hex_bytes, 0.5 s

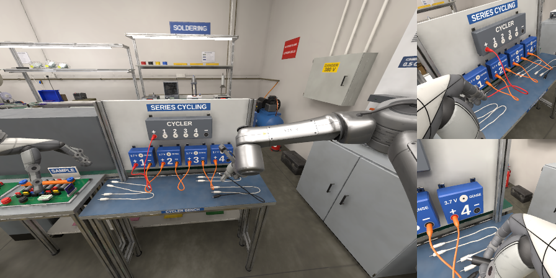R 73 412 468, -49 85 21, 61 16 78, 0, tips 18 38 121, 19 61 123, 7 48 68, -11 46 61. L -435 281 333, 33 94 -10, -26 -1 -96, 104, tips 9 10 133, 25 -112 135, 6 -113 135, -11 -113 131. Base. Camera 1340, 0 44 90, 100 0 0

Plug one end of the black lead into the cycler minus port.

B147695A16BE8ADC25FFF8008008008037F07F8800800800800800800800800800800800800000800800800800800800800800800800800800800800800
